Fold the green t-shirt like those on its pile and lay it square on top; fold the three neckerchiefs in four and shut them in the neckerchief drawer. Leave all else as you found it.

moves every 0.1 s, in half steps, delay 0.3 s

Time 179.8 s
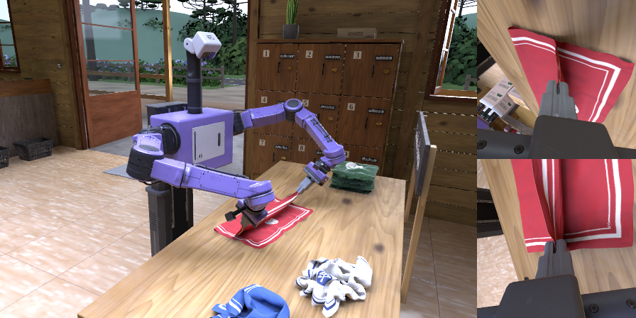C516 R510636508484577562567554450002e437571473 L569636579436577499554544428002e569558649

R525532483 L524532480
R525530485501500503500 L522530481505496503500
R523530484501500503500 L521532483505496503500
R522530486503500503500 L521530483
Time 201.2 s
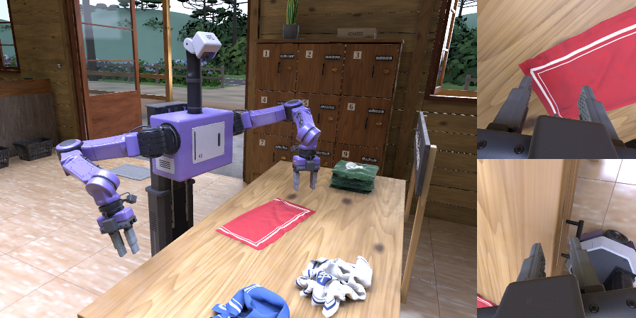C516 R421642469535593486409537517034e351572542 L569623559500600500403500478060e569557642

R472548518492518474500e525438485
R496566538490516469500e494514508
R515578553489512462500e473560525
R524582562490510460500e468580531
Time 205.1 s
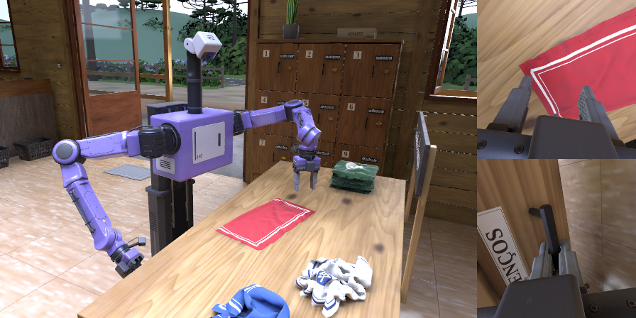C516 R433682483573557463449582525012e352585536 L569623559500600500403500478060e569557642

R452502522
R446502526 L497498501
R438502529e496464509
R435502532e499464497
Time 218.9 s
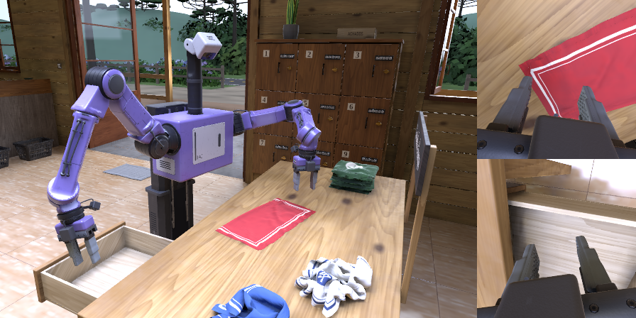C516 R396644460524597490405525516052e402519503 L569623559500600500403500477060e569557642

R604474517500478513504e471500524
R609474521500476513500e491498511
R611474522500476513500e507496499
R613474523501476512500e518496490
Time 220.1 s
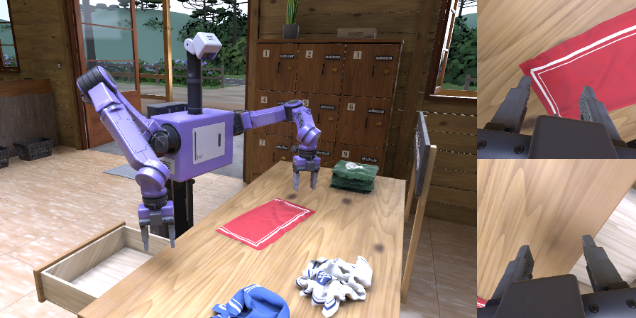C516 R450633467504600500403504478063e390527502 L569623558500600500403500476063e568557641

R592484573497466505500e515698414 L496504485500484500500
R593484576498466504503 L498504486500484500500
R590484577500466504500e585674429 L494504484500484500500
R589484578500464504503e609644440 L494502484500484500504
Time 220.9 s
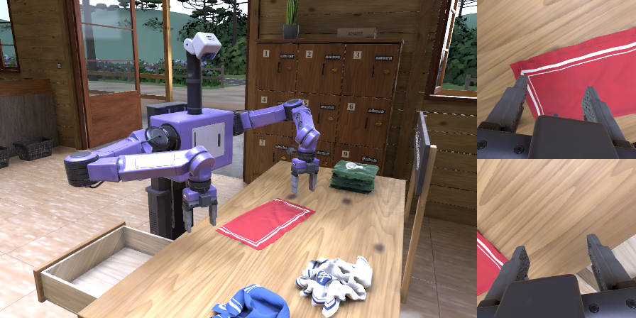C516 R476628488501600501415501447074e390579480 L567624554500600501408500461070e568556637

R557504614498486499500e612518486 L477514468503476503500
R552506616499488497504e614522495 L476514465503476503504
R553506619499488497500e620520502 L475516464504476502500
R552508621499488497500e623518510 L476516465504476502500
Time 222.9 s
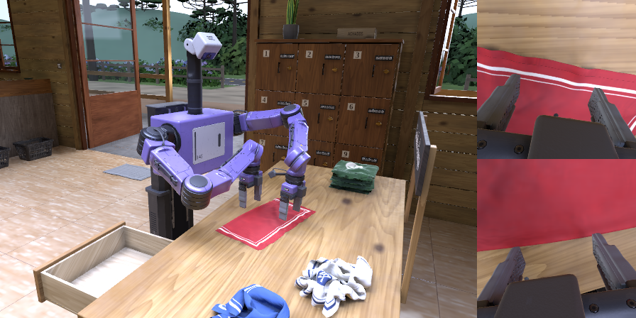C516 R517641562501600498436499423086e470601494 L552639534495600505436500423088e561559611

hold
hold
hold
R501500498
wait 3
R501516498 L499516502
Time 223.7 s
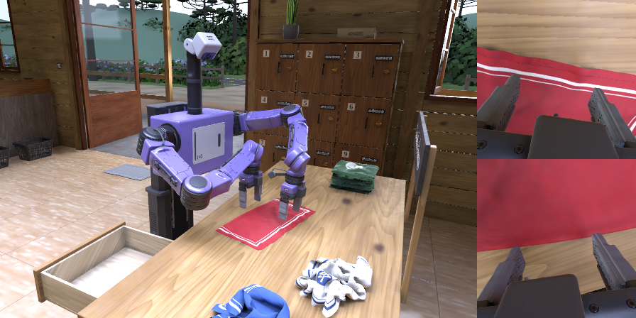C516 R517642562501600498436499423086e470602495 L552639534495600505436500423088e561559611

R503534499502500501500 L499534502501500503500
R503548497e483540508 L499548502
R504552495503502503500e481542509 L500552500503500503500
R503548497e482540510 L498548499
R501542498 L498542499
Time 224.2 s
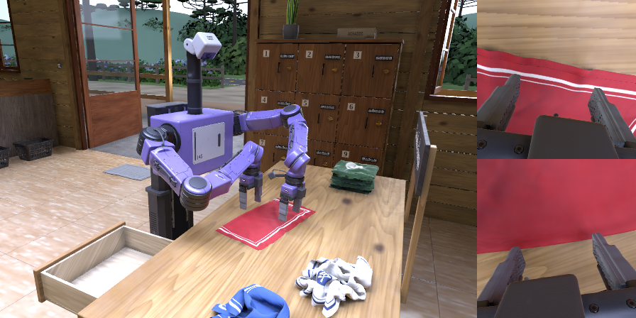C516 R517643562501600498436500423086e469603495 L552641534495600505436500423088e561560611

R500528500 L500528500
hold
hold
hold
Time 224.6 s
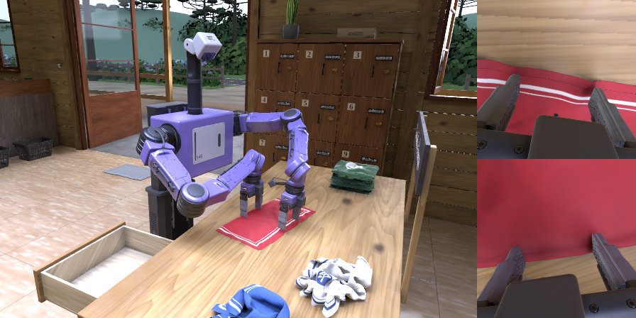C516 R517652561499600500436499424086e466610496 L552650534493600506436500423088e561565609

L500500500
hold
R500504500498500499500 L500500500
R500496500 L500502500
R501494503499498497500 L501504498
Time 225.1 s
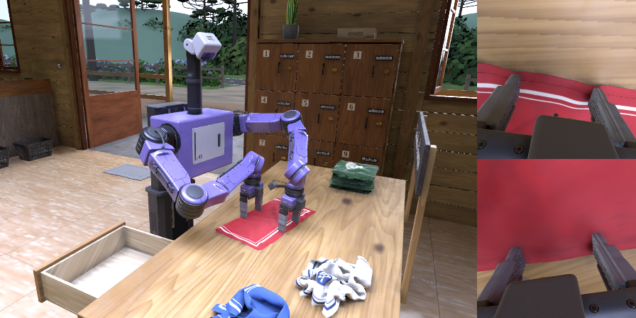C516 R518652561500600500435500424086e466610496 L552651534493600506436500423088e561565609

R504494506 L500506500
R503498508 L500508500
R502506505498500499500 L500512500
R501510503 L500512500
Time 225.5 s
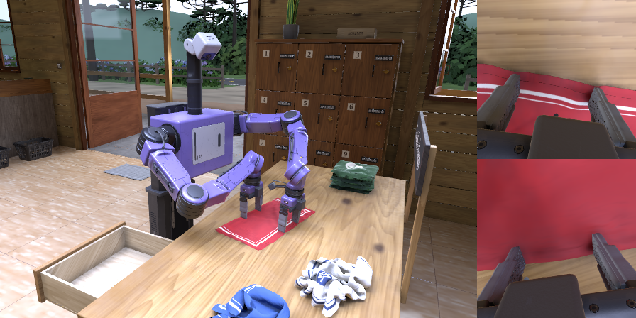C516 R518652562501600499436500423086e466610496 L552651534493600506436500423088e561566608

hold
hold
hold
R500506500502500501490 L500508500500502500490
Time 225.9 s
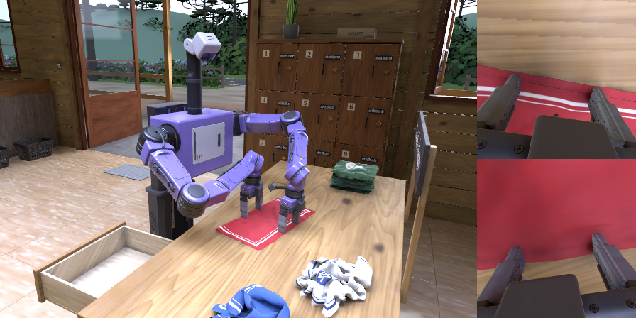C516 R518652562502600498436500423086e467610497 L552652534493600506436500423088e561566608

R500506500500500500490
hold
hold
R501506498502500501490 L502508501502500501490
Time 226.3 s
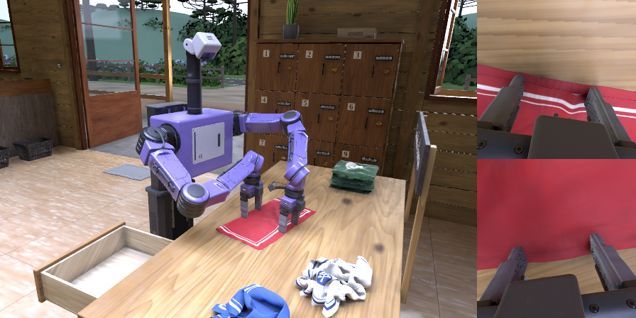C516 R518652562502600499436500423077e467610497 L552652534494600505436500423078e561566608

hold
hold
R503506499500500500490 L501508503502500501490
hold
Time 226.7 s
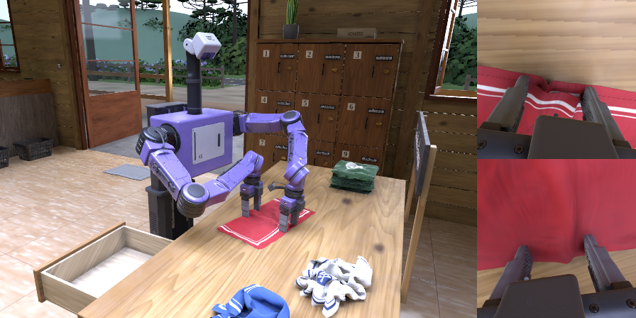C516 R518652563502600499436500423067e467610497 L552652534494600505436500423068e561566608

L501508503500500500497
hold
R501506498500500500490 L502508501500500500490
Re494510504 L500508500502500501490
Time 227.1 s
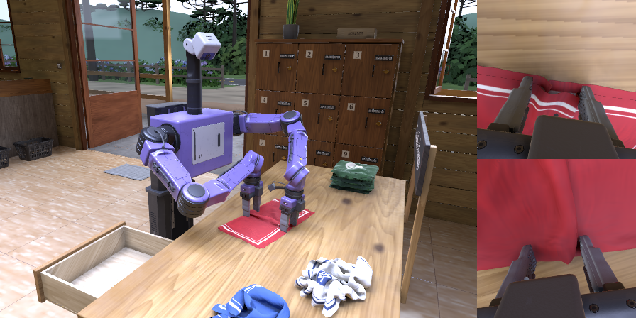C516 R518652563501600499436500423057e467609497 L552652534494600506436500423056e561566608

L500508500e502512501
Le502512501
hold
hold
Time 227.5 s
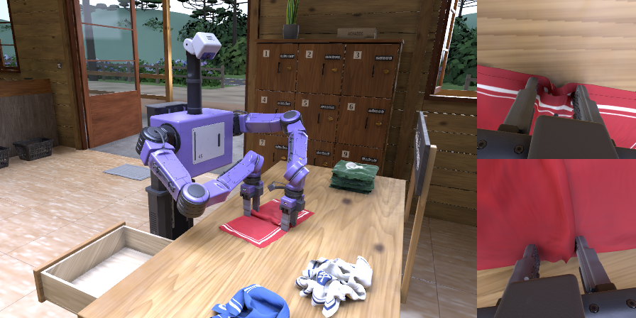C516 R518652563502600499436500423047e467610497 L552652534494600505436500423046e561566608

L502508501502500501503
hold
hold
L500508500500500500497
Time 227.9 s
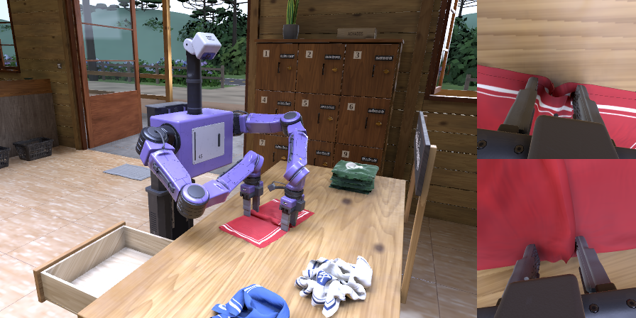C516 R518652563502600499436500423047e467610497 L552652534494600505436500423046e562567609

hold
hold
hold
R501506498500500500490 L502508501502500501490
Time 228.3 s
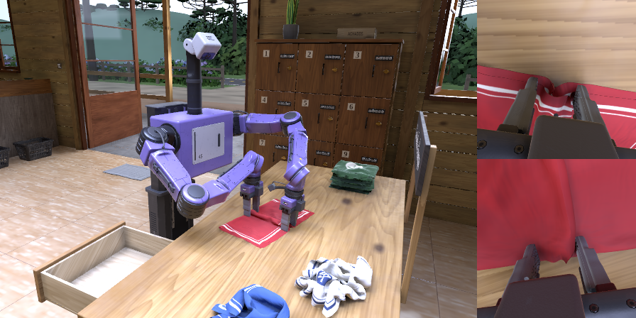C516 R518652563502600499436500423047e467610497 L552652534494600505436500423046e562567609

hold
R501506498500500500497
hold
R501506498500500500490 L501508503502500501490
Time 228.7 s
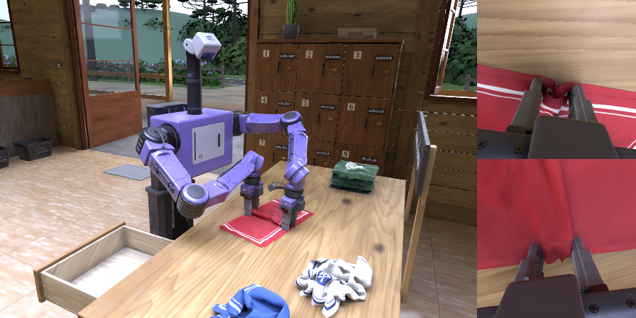C516 R518652562502600499436500423038e467610497 L552652534494600505436500423036e562567608

hold
R501506498500500500497 L501508503502500501497
hold
R500506500502502501490 L502508501500500500490
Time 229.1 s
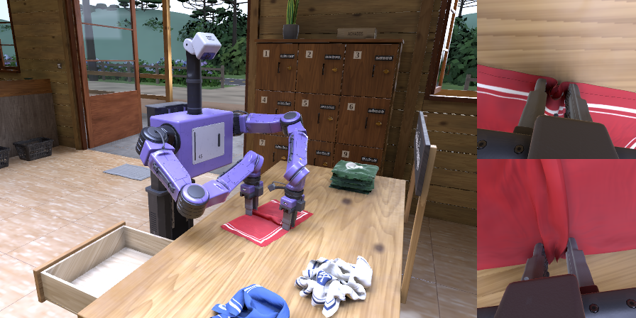C516 R518652562502600498436500423026e467610497 L552652534494600506436500423026e562567608

hold
L500508500500500500497
R500506500499500502500
R500506500499500502493 L499508502502500501493
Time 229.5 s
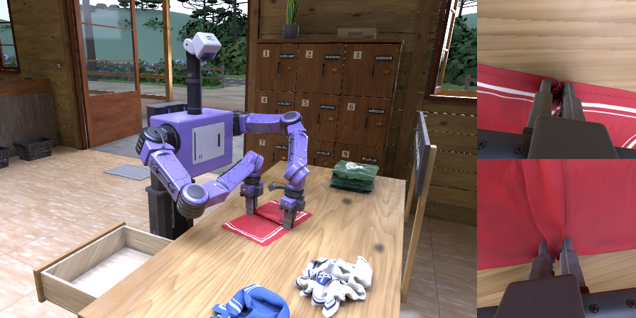C516 R518652562502600499436500423014e467610497 L552652534494600505436500423015e562567609

R500506500500500500493 L501508503502500501493
hold
hold
hold
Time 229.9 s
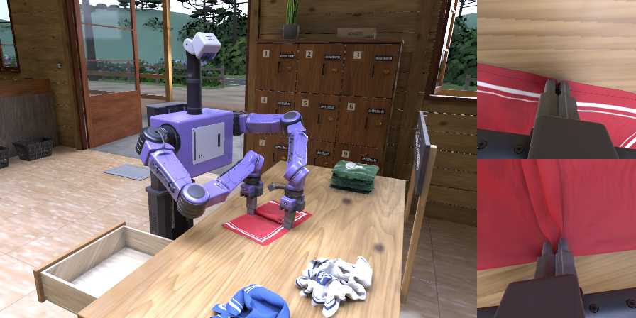C516 R518652563501600498436500423005e467610497 L552652534494600505436500423005e562567608

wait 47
R501496498 L502496501
R501482498 L502484501
R501460498499500502495e514472493 L502462501
R500438500e519458491 L500440500
R497428501e522448490 L499426502
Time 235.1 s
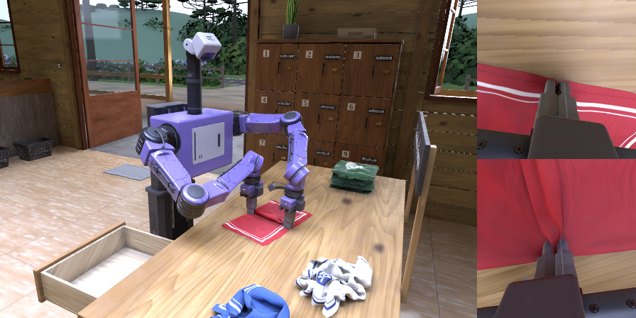C516 R518652562502600499436500423004e467610497 L552652534494600506436500423005e562567608

R499424502500500500500e523442489 L499422502
R500422500e522440490 L498422499
R500422500e521438492 L498424499
R500422500e519438493 L500424500
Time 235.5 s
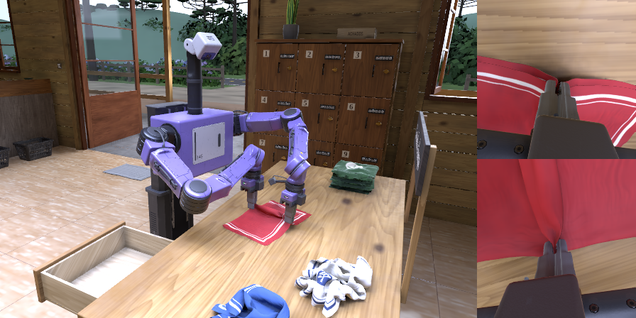C516 R518644562501600498436500423003e470605496 L552645534494600506436500423005e561562610

R499426502e518436495 L500424500
R499434502e513444495 L500432500
R500444500e510440493 L500444500
R500452500e507442494 L500454500
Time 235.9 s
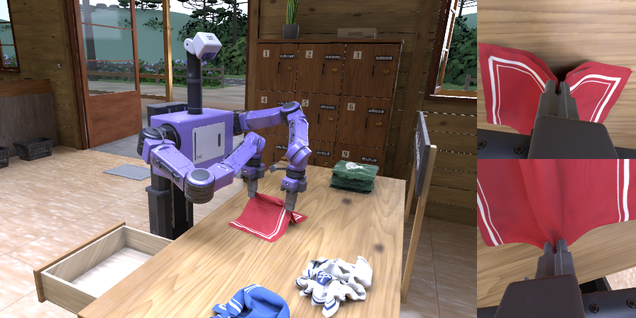C516 R518632562502600499436500423003e473595494 L552632534494600506436500423005e561556612

R500456500e503444493 L500456500
R500458500 L500458500
R500458500 L500458500
R500458500 L500458500
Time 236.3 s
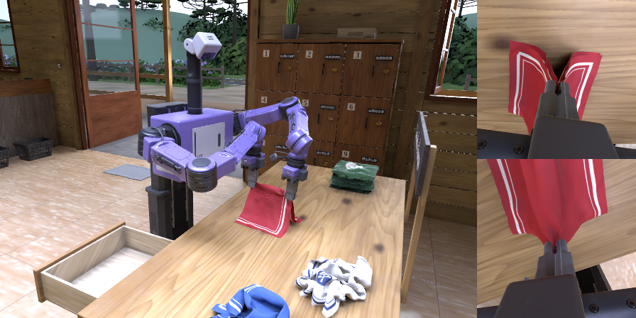C516 R518621562501600499436500423003e475583493 L552621534494600506436500423005e559550613

R500458500 L498458499
R497458501e502468501 L500456500e496486505
R500456500e500470500 L500456500
R500454500 L500454500
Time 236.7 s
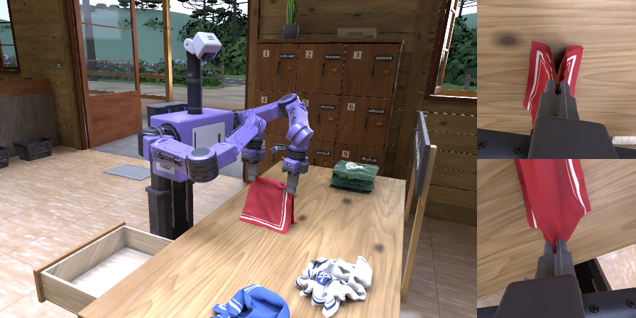C516 R518615562501600499436500423003e475577493 L552615534494600506436500423005e559548613

R500456500 L500456500
R500468500 L498468499
hold
L500494500
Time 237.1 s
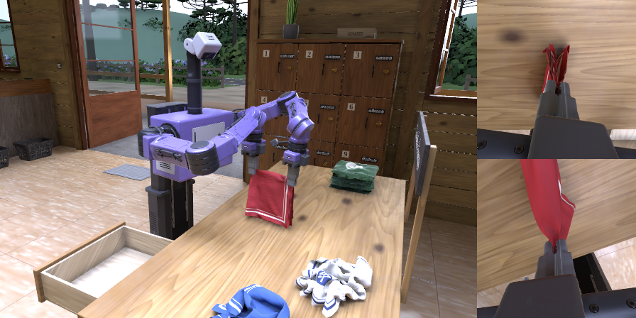C516 R518608562501600499436500423003e475572493 L552608534494600506436500423005e558545614

R500498500
hold
hold
hold
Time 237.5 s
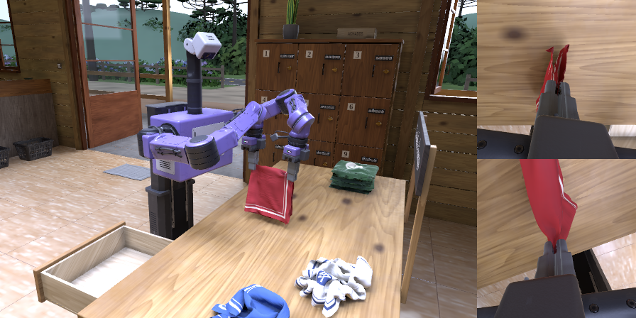C516 R518604562501600499436500423003e475568493 L552604534494600506436500423005e557543614

hold
hold
hold
hold
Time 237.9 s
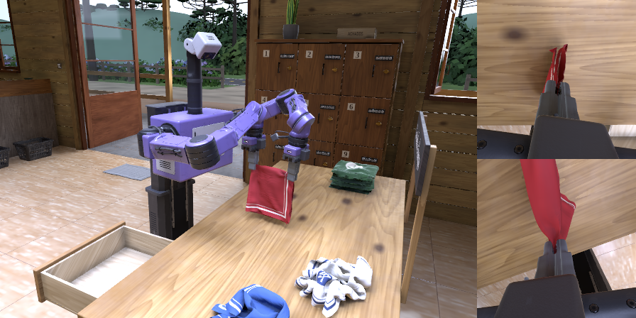C516 R518604562501600499436500423003e475568493 L552604534494600506436500423005e557543614

hold
hold
hold
hold
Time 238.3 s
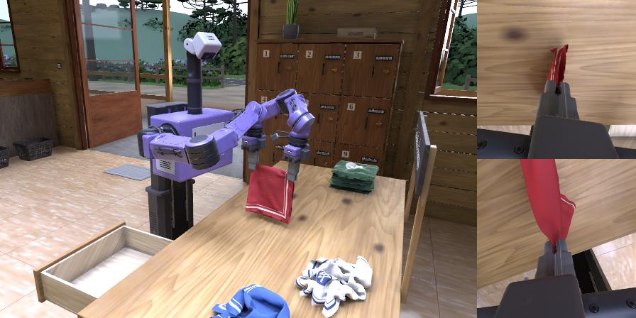C516 R518604562501600499436500423003e475568493 L552604534494600506436500423005e557543614

hold
hold
hold
hold
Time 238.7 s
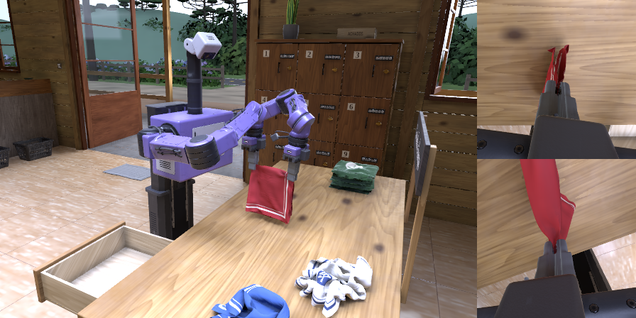C516 R518604562501600499436500423003e475568493 L552604534494600506436500423005e557543614

hold
hold
hold
hold
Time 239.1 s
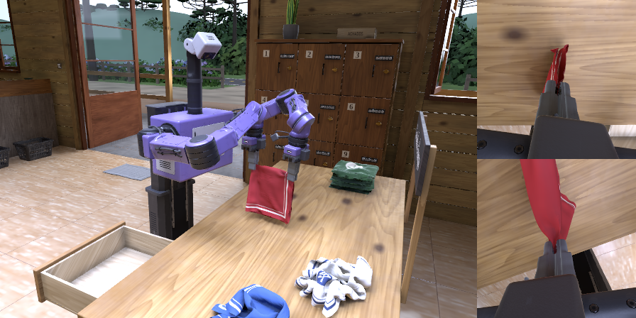C516 R518604562501600499436500423003e475568493 L552604534494600506436500423005e557543614

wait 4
B500500498
B500500493
B501500485
B501500477
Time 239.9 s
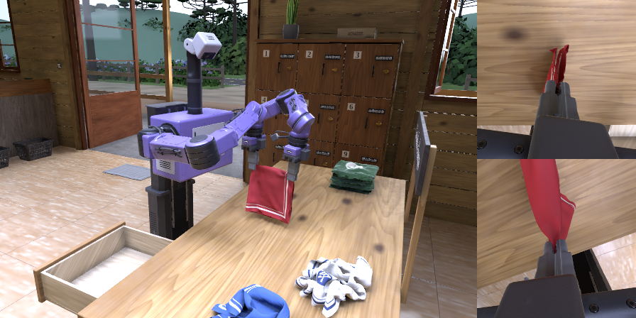C516 R518604562501600499436500423003e475568493 L552604534494600506436500423005e557543614

B502500470
B502500464
R498500499 L498498499 B502500458
B502500452
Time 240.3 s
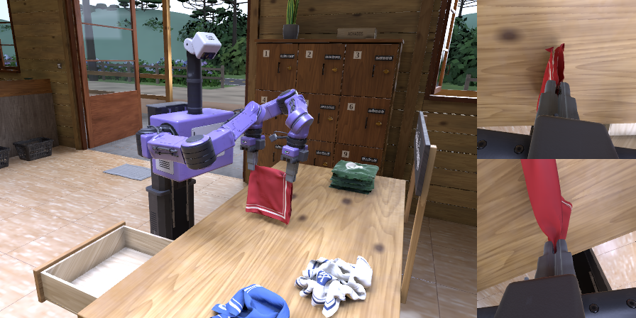C516 R517604560501600498433500426003e471568492 L549604530494600506433500426005e557543610

L496498498 B503500446
B503500440
B503500435
R498500499 B504500431
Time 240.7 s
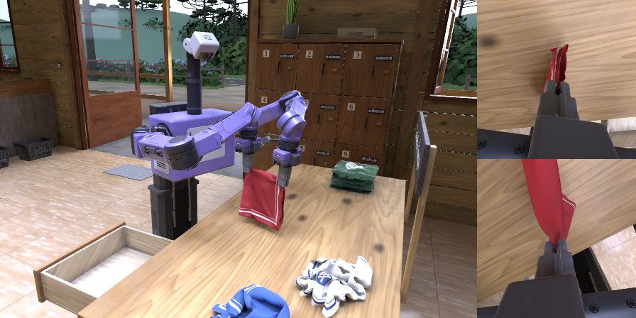C516 R510604550501600498423500436003e454568489 L539604515495600507423500436005e558543591

B504500427
B504500423
L498500499 B504500420
B504500418
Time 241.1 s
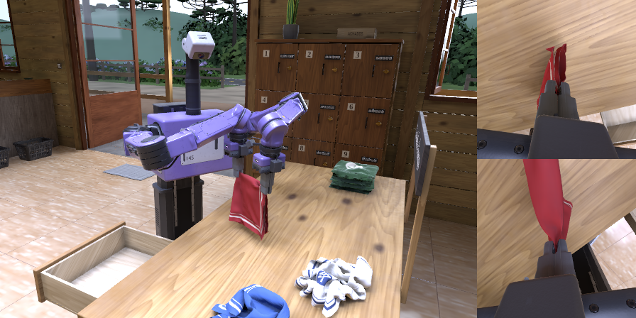C516 R500604537501600498412500452003e431568489 L520604498496600508412500452005e554543568

B504500416
B504500414
B505500413
B505500413
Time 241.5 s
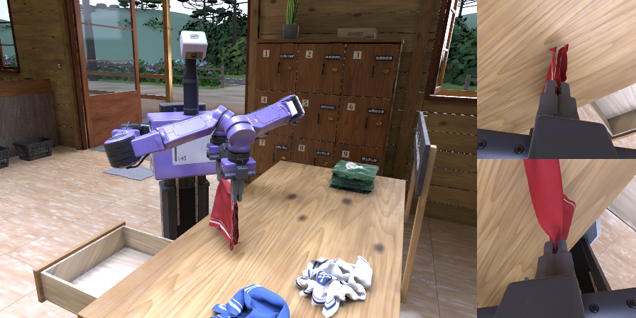C516 R486604527500600498404500471003e412568493 L498604484498600509404500471005e546543549

B505500413
B504500414
B504500415
B504500418
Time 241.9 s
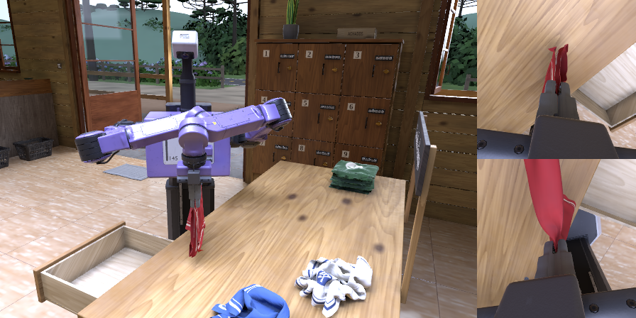C516 R466604518500600498400500496003e386568504 L467604474500600509400500496005e530543524

B505500420
B504500424
B504500428
B504500432
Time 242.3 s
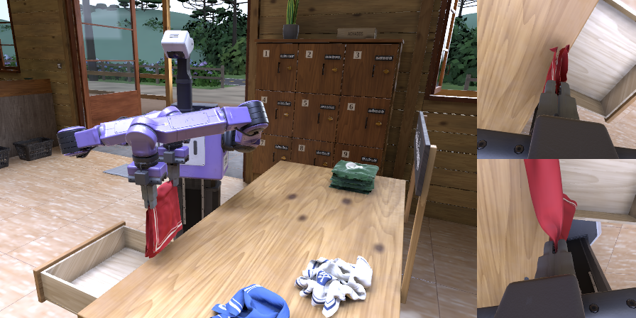C516 R446604515499600498402500521003e365568521 L436604472502600509402501521005e509543505

B504500437
B503500442
B502500448
B502500454
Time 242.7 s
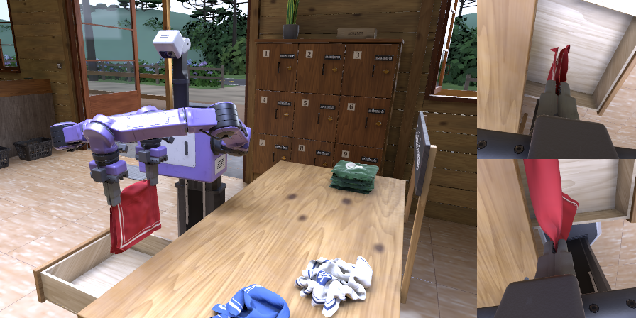C516 R426604517499600498410500543003e347568543 L406604477504600508410501543005e483543491

B502500461
L503500499 B502500467
R501500498 B502500474
B502500481
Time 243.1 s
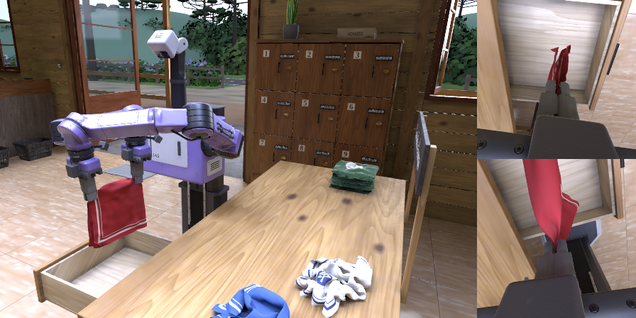C516 R414604520499600498417500556003e340568557 L388604484505600507417501556005e467543486

L503500499 B501500488
R503500499 B500500494
L503498499
hold
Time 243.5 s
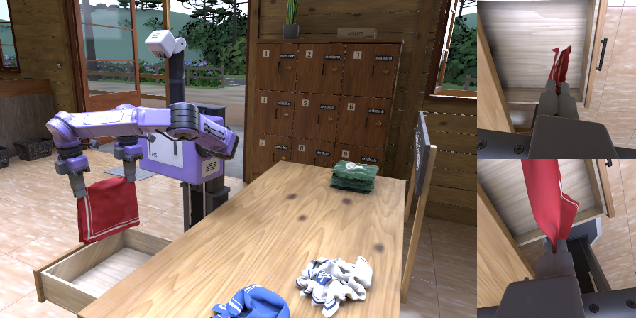C516 R409604522499600499421500562003e338568563 L381604488506600507421501562005e461543485

hold
L500500500
hold
hold
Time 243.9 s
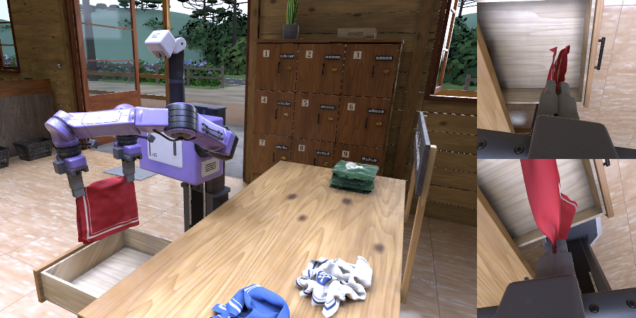C516 R408604522499600499422500563003e338568564 L380604488506600507422500563005e461543485

hold
hold
hold
hold
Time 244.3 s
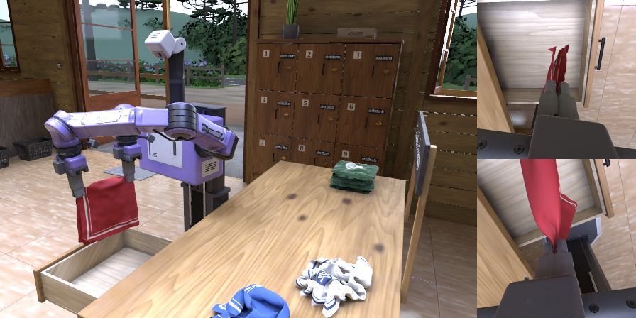C516 R408604522499600499422500563003e338568564 L380604488506600507422500563005e461543485

hold
hold
hold
hold
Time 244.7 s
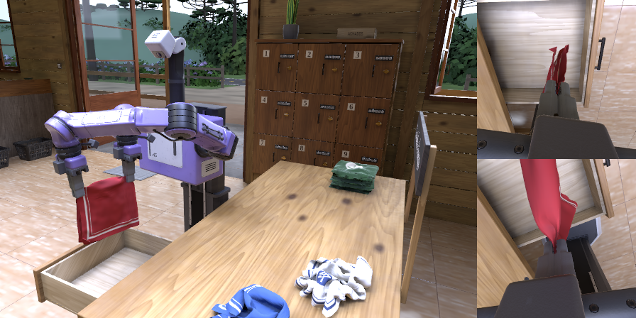C516 R408604522499600499422500563003e338568564 L380604488506600507422500562005e461543485

hold
hold
R520514489500496500500 L527514484500496500500
R539530476500490500500 L553528467500490500500
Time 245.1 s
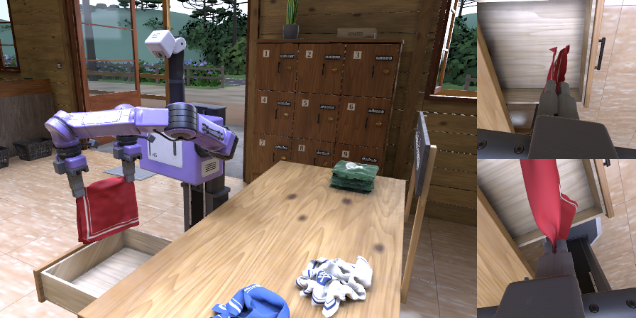C516 R408604522499600499422500563003e338568564 L380604488506600507422500562005e461543485

R558542465500486500500e549538456 L575542453500486500500e572514467
R565546459500486500500e556544455 L585546449500484500500e579518468
R565546459500486500500e559546457 L585548449500486500500e581520471
R563548463498486499500e560544461 L584546451500486500500e582522476
R562548465498484499500e562544465 L582546450500486500500e580522479
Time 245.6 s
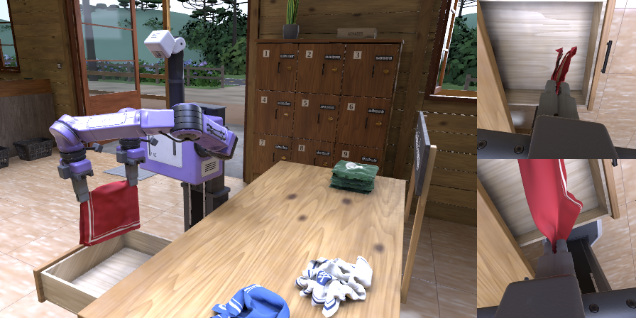C516 R413608519499600499419500559003e342571560 L386607484505600507419501559005e467544482

R563548463498484499500e563544469 L584546451500484500500e578524483
R564546461498484499500e565544473 L585548449501484498500e577526487
R561548462498486499500e564544476 L582548452501484498500e570528491
R551552471497490497500e551550486 L566552462498490495500
